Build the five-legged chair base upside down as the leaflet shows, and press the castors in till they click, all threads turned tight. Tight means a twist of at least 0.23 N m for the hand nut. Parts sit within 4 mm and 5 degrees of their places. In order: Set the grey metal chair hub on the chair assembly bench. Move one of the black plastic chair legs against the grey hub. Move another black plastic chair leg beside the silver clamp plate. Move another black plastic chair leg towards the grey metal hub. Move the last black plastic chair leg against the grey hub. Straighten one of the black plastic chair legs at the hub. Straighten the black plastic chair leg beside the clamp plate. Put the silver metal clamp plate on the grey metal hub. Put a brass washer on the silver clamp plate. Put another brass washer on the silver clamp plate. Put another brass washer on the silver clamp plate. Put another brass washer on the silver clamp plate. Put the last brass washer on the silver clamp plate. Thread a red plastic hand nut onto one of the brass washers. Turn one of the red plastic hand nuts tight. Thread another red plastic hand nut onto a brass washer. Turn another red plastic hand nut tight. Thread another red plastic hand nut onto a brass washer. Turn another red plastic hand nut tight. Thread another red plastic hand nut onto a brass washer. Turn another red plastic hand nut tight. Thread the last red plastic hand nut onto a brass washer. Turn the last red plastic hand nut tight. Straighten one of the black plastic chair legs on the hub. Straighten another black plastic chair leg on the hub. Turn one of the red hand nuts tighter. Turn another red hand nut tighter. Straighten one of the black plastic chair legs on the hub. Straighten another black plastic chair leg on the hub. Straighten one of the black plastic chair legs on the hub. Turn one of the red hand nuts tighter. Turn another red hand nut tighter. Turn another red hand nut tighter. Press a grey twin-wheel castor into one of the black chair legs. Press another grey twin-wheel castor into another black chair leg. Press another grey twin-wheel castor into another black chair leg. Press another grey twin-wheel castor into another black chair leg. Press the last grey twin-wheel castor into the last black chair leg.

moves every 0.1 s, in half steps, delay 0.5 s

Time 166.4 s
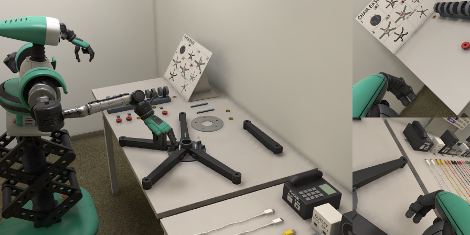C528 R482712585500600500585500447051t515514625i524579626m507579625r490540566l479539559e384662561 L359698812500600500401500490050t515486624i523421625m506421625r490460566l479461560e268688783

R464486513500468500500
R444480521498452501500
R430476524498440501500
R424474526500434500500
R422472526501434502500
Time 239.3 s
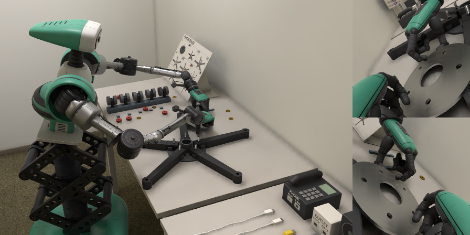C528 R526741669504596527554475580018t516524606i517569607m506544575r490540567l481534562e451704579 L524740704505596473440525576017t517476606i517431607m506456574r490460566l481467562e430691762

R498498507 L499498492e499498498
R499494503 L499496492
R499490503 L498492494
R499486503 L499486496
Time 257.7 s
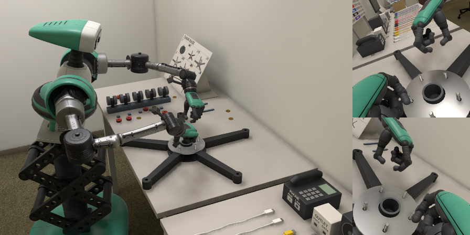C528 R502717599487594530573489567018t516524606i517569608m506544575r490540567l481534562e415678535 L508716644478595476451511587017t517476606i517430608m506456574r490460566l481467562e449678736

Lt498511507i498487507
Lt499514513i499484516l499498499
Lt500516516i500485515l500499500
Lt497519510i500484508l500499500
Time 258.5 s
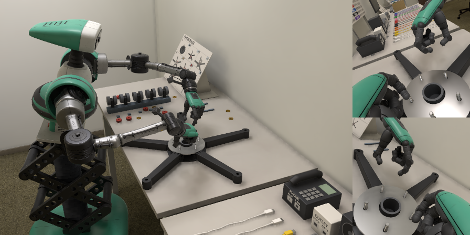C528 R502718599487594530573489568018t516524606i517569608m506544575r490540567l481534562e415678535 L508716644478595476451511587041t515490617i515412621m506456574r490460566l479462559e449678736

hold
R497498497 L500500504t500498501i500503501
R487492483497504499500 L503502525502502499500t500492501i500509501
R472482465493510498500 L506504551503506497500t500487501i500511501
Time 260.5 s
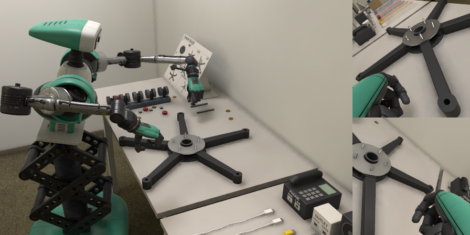C528 R470698555501600503592498538018t516524606i517569608m506544575r490540567l481534562e367637542 L512723707488599491475506597021t516480609i517432607m506456573r490460565l478461559e437679758

L463510601504510494500t500503501i499494502m500500502r500500501l500500501
L463510601504510494500
L463510597504512494500e472492523
L465510592505512496500e475490518
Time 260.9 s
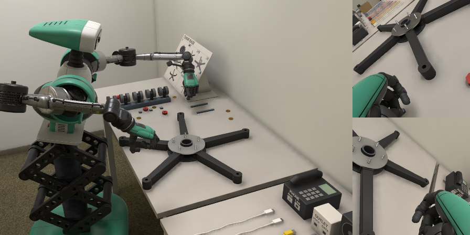C528 R467697552500600500593500536018t516524606i517569608m506544575r490540567l481534562e363636545 L507726729492600495484503599018t517477606i517432607m506456573r490460565l479461559e430679766

L473506572503508497500e483494513
L481506552501506497500
L489504528
hold
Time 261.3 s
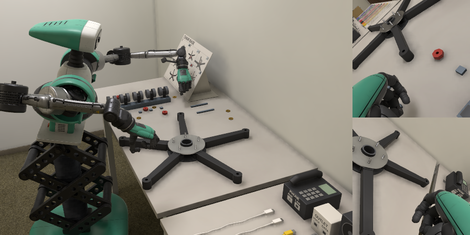C528 R467697552500600500593500536018t516524606i517569608m506544575r490540567l481534562e363636545 L500728751497600498492502600020t517478607i517429608m507456575r490460566l479461559e421680773

hold
hold
L496518506502500499500
L490536512
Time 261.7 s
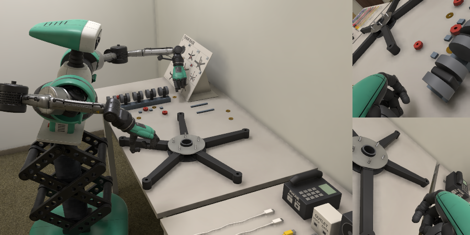C528 R467697552500600500593500536018t516524606i517569608m506544575r490540567l481534562e363636545 L495730765500600499498501600021t517478607i517428608m507456575r490460566l479461559e417679776

L486546514
L490544512
L495534508
L497522503
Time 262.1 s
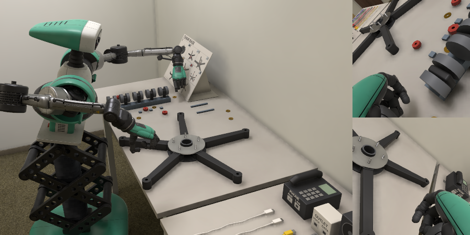C528 R467697552500600500593500536018t516524606i517569608m506544575r490540567l481534562e363636545 L494730765500600500498500600021t517478607i517428608m507456575r490460566l479461559e417679776

L498514501
L500512500
hold
hold
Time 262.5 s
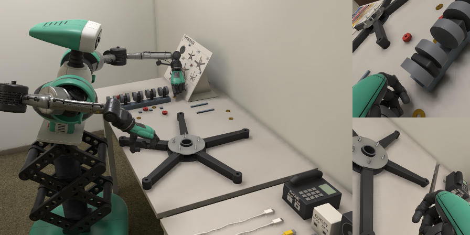C528 R467697552500600500593500536018t516524606i517569608m506544575r490540567l481534562e363636545 L492739768500600500498500600021t517478607i517428608m507456575r490460566l479461559e415681777

hold
Lt500495500i500505500
hold
Li500505500
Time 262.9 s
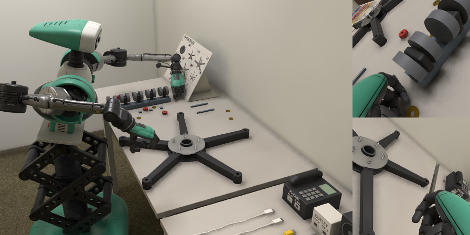C528 R467697552500600500593500536018t516524606i517569608m506544575r490540567l481534562e363636545 L492743768500600500498500600021t517478607i517428608m507456575r490460566l479461559e416683776

Lt500498500i500505500
Li500505500
Lt501498500i501505500
Lt501497500i501505500
Lt500496500i500503500
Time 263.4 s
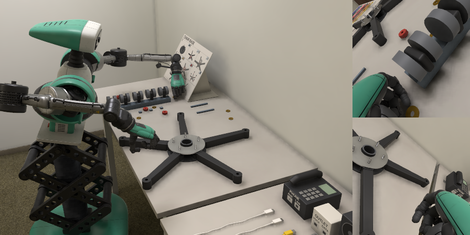C528 R467697552500600500593500536018t516524606i517569608m506544575r490540567l481534562e363636545 L492743768500600500498500600014t517474607i517433608m507456575r490460566l479461559e416683776

Lt500499499i500502499m500500499
Lt500497497i501504497m500500497r500500497l500499498
Ll501500497
Lt500495498i501505498m500500497r500500497l501500497
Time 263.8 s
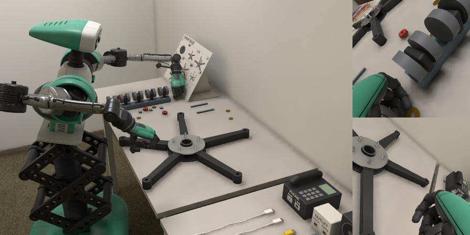C528 R467697552500600500593500536018t516524606i517569608m506544575r490540567l481534562e363636545 L492743768500600500498500600010t518472607i518438608m507456575r490460566l479461559e416683776

Lm500500497r500500497l501500498
Lt500496498m500500497r500500497l500500498
Lm500500497r500500497l500500498
hold
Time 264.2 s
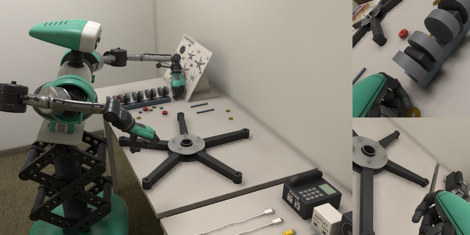C528 R467697552500600500593500536018t516524606i517569608m506544575r490540567l481534562e363636545 L492743768500600500498500600009t518471607i518439608m507456573r490460565l479461559e416683776

Lm500500497r500499498l500499498
hold
hold
Lt499497498m500499498r499499499l500499499
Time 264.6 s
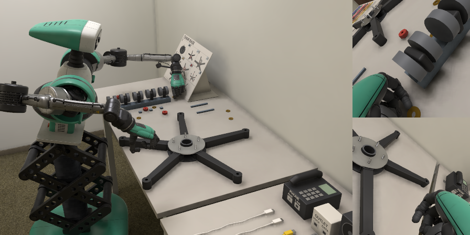C528 R467697552500600500593500536018t516524606i517569608m506544575r490540567l481534562e363636545 L492742768500600500498500600008t518470607i518438608m507456568r490460560l479461554e416683776

L500496500
L500486500
L500472500
L500458500
L499446498
L500438500501500502500e497476503
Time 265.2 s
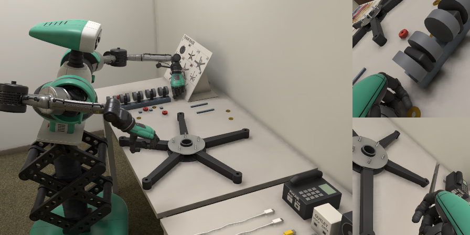C528 R467697552500600500593500536018t516524606i517569608m506544575r490540567l481534562e363636545 L492742768500600500498500600009t518470607i518438608m507456565r490459558l478459552e416683776

L500440500e499476503
L500450500e501480502
L500470500
L500486500
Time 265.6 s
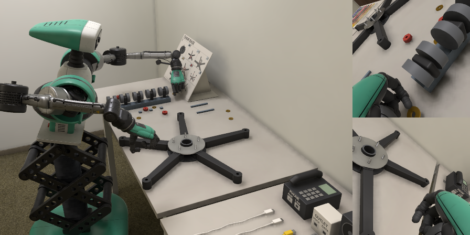C528 R467697552500600500593500536018t516524606i517569608m506544575r490540567l481534562e363636545 L492737768500600500498500600009t518470607i518438609m507455564r490459557l478459552e415681777

hold
hold
hold
L500476489500498500500
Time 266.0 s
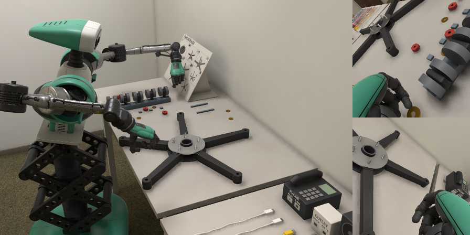C528 R467697552500600500593500536018t516524606i517569608m506544575r490540567l481534562e363636545 L492725768500600501498499600009t518470607i518438609m507455564r490459557l478459552e415677778

L503454473500494500500
L507452444499488498500
L509466416500484500500
L511482396500482500500
L513492391497480499500e496498501
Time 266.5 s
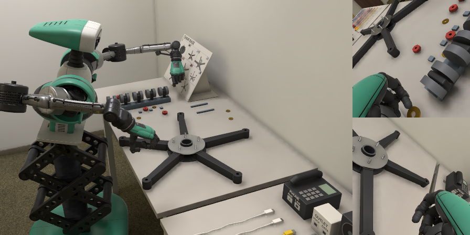C528 R467697552500600500593500536018t516524606i517569608m506544575r490540567l481534562e363636545 L492724768500600501498499600009t518470607i518438609m507455564r490459557l478459552e415676778

L512498389497478499500e502498499
L512498389497478499500e509502495
L512502389498478501500e518502491
L514498388497478499500
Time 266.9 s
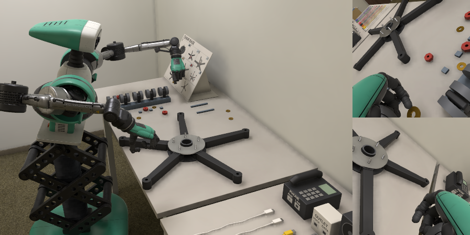C528 R467697552500600500593500536018t516524606i517569608m506544575r490540567l481534562e363636545 L493716757500600501490499600009t518470607i518438609m507455564r490459557l478459552e413675779

L512500389499480498500
L512498387499480498500
L512498387499478498500
L512498387497478499500e545496466
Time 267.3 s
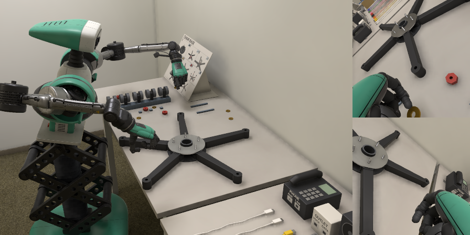C528 R467697552500600500593500536018t516524606i517569608m506544575r490540567l481534562e363636545 L496715734500600501475499597009t518470607i518438609m507455564r490459557l478459552e414675779

L512500389497480499500e548490461
L512500389499480498500
L510500388499478498500
L510500388499478498500
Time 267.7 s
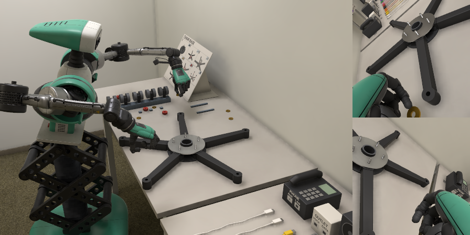C528 R467697552500600500593500536018t516524606i517569608m506544575r490540567l481534562e363636545 L498715710499600501461499592009t518470607i518438609m507455564r490459557l478459552e420675775

L512498389500478500500e553488436
L512498389500478500500e552486428
L512500389499478498500e549488420
L511502390499480498500e545490413
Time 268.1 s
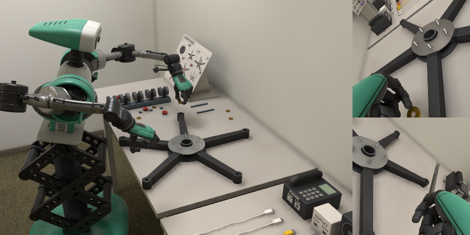C528 R467697552500600500593500536018t516524606i517569608m506544575r490540567l481534562e363636545 L501715687500600500447500585009t518470607i518438609m507455564r490459557l478459552e430674766

L511510396499480498500i501507497r500499500
L511520409499482498500
L506536436500486500500
L504540464
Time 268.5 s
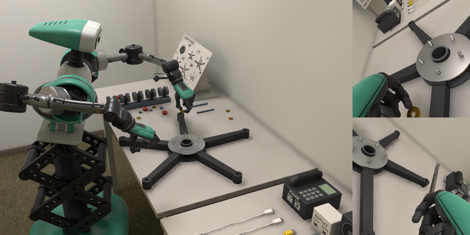C528 R467697552500600500593500536018t516524606i517569608m506544575r490540567l481534562e363636545 L503715663499600500434499575009t518470607i518438609m507455564r490459557l478459552e442672752

L504526488499496498500
hold
hold
hold
